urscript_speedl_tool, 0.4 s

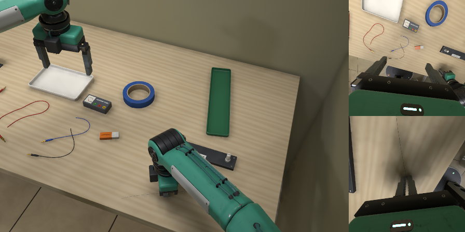R 0 864 476, -1 100 -1, 12 -1 -99, 8. L -269 604 698, 0 100 0, 98 0 -21, 110. Camera 878, 2 75 66, 100 -3 0

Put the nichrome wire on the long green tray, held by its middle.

speedl(in_tool([0.000, 0.000, 0.003, 0.00, 0.00, 0.00]), a=5) # right
rq_move(234) # right
speedl(in_tool([0.000, 0.000, 0.000, 0.00, 0.00, 0.00]), a=5) # left
rq_move(0) # left
